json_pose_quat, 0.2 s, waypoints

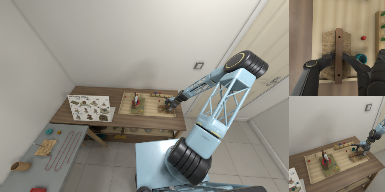R 600 -126 67, 18 35 -92, 97 -20 12, 20, tips 0 -17 178, 30 123 158, 0 26 180, -30 121 160. Camera 16 195 997, 64 -7 -76, -10 -99 0
{"arm": {"position": [0.600, -0.126, 0.067], "rotation": [0.076, -0.753, -0.627, -0.185], "gripper": 0.020, "thumb": [0.000, -0.017, 0.178], "index": [0.030, 0.123, 0.158], "middle": [0.000, 0.026, 0.180], "ring": [-0.030, 0.121, 0.160]}}

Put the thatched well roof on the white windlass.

{"arm": {"position": [0.601, -0.127, 0.067], "rotation": [0.073, -0.752, -0.628, -0.188], "gripper": 0.002, "thumb": [0.000, 0.003, 0.167], "index": [0.030, 0.119, 0.162], "middle": [0.000, -0.005, 0.167], "ring": [-0.030, 0.119, 0.161]}}
